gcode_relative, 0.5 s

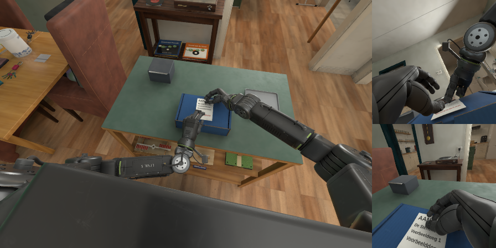R 561 6 87, -4 73 -68, 100 5 0, 5, tips 13 30 104, 20 48 106, 5 48 105, -8 34 55, -18 33 50. L 447 16 110, 85 -29 -44, -49 -17 -85, 23, tips 13 -21 105, 20 -57 105, 5 -57 105, -8 -33 55, -18 -33 50. Base. Camera 116 12 629, 49 10 -87, 20 -98 0

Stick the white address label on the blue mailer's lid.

T1 G91 G1 X-0.1 Y0.4 Z0.0 A0.0 B0.0 C0.0 S10.6
T1 M100 (middle) 0.9 1.4 0.2
T2 G91 G1 X-13.1 Y99.3 Z44.6 A-8.9 B8.6 C0.4 S22.2
